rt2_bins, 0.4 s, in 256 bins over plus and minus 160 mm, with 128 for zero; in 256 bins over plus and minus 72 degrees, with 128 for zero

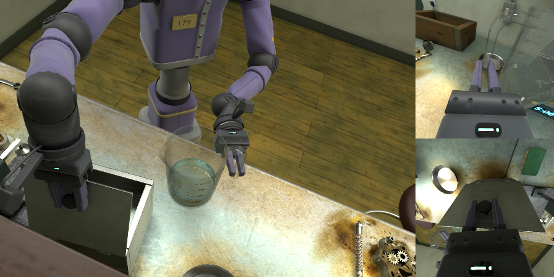R 487 -367 296, 32 -7 -94, -55 -83 -13, 25. L 469 -44 188, 96 -28 -1, -28 -96 5, 10. Camera 754 -333 802, -49 34 -80, 39 91 15

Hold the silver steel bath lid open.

0 128 128 128 128 128 128 255 127 126 135 135 126 127 255
